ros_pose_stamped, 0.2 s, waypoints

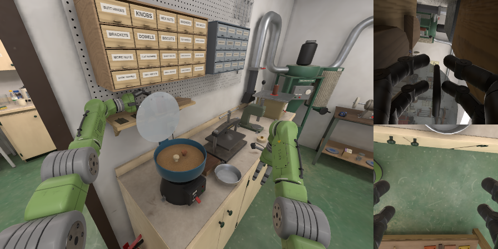R 643 -377 206, 14 2 -99, 77 -62 10, 109, tips 18 -62 147, 18 63 147, -18 63 147, -18 -63 147. L 872 190 508, 68 -73 0, 8 7 99, 15, tips 18 16 146, 18 -15 146, -18 -16 146, -18 16 147. Camera 128 -2 729, 89 -1 -46, -1 -100 0
right_pose: {position: {x: 0.6426, y: -0.3767, z: 0.2062}, orientation: {x: 0.899, y: 0.432, z: 0.067, w: 0.023}}
right_gripper: {position: 0.1090}
right_thumb: {thumb_x: 0.0184, thumb_y: -0.0624, thumb_z: 0.1469}
right_index: {index_x: 0.0184, index_y: 0.0627, index_z: 0.1470}
right_middle: {middle_x: -0.0184, middle_y: 0.0626, middle_z: 0.1470}
right_ring: {ring_x: -0.0184, ring_y: -0.0626, ring_z: 0.1470}
left_pose: {position: {x: 0.8718, y: 0.1901, z: 0.5079}, orientation: {x: 0.643, y: 0.294, z: 0.223, w: 0.671}}
left_gripper: {position: 0.0153}
left_thumb: {thumb_x: 0.0184, thumb_y: 0.0163, thumb_z: 0.1463}
left_index: {index_x: 0.0184, index_y: -0.0150, index_z: 0.1465}
left_middle: {middle_x: -0.0184, middle_y: -0.0156, middle_z: 0.1465}
left_ring: {ring_x: -0.0184, ring_y: 0.0159, ring_z: 0.1467}

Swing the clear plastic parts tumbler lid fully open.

right_pose: {position: {x: 0.6548, y: -0.3393, z: 0.2213}, orientation: {x: 0.852, y: 0.517, z: 0.060, w: 0.052}}
right_gripper: {position: 0.0940}
right_thumb: {thumb_x: 0.0184, thumb_y: -0.0565, thumb_z: 0.1469}
right_index: {index_x: 0.0184, index_y: 0.0516, index_z: 0.1470}
right_middle: {middle_x: -0.0184, middle_y: 0.0516, middle_z: 0.1470}
right_ring: {ring_x: -0.0184, ring_y: -0.0516, ring_z: 0.1470}
left_pose: {position: {x: 0.8610, y: 0.2019, z: 0.5080}, orientation: {x: 0.644, y: 0.292, z: 0.224, w: 0.671}}
left_gripper: {position: 0.0317}
left_thumb: {thumb_x: 0.0184, thumb_y: 0.0239, thumb_z: 0.1464}
left_index: {index_x: 0.0184, index_y: -0.0242, index_z: 0.1470}
left_middle: {middle_x: -0.0184, middle_y: -0.0237, middle_z: 0.1467}
left_ring: {ring_x: -0.0184, ring_y: 0.0238, ring_z: 0.1468}
